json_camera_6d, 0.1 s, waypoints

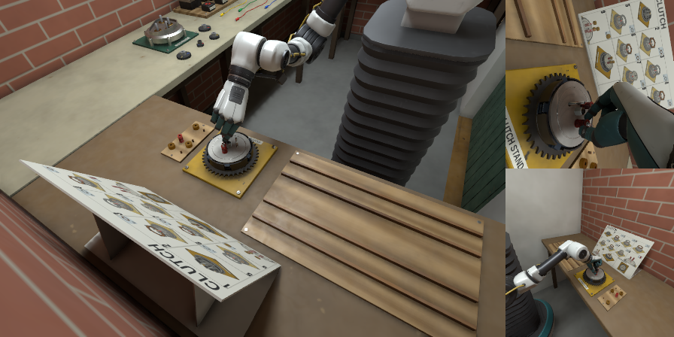R -74 -94 714, -39 60 70, -3 75 -66, 3, tips 15 34 125, 16 60 126, 7 44 68, -10 41 60, -21 40 55. Base. Camera 558, -6 -64 -76
{"arm": {"position": [-0.074, -0.094, 0.714], "rotation": [0.921, 0.276, 0.276, -0.029, 0.754, -0.657], "gripper": 0.003, "thumb": [0.015, 0.034, 0.125], "index": [0.016, 0.060, 0.126], "middle": [0.007, 0.044, 0.068], "ring": [-0.010, 0.041, 0.060], "little": [-0.021, 0.040, 0.055]}, "base": [0.000, 0.000, 0.000]}

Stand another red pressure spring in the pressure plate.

{"arm": {"position": [-0.074, -0.094, 0.714], "rotation": [0.920, 0.277, 0.276, -0.029, 0.754, -0.657], "gripper": 0.009, "thumb": [0.015, 0.028, 0.124], "index": [0.015, 0.065, 0.125], "middle": [0.007, 0.044, 0.068], "ring": [-0.010, 0.041, 0.061], "little": [-0.021, 0.040, 0.054]}, "base": [0.000, 0.000, -0.001]}
